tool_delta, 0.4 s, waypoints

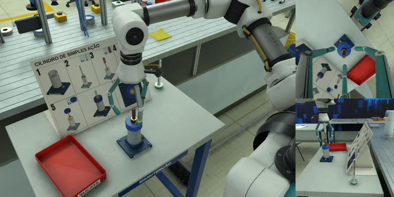R -37 584 622, 0 100 0, -59 0 -81, 77, tips 0 -45 200, 39 22 199, -39 22 200. Camera 742, 2 64 77, 100 -2 0

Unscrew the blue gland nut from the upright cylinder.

R503498513501500499496t500503500i497498500m503498500
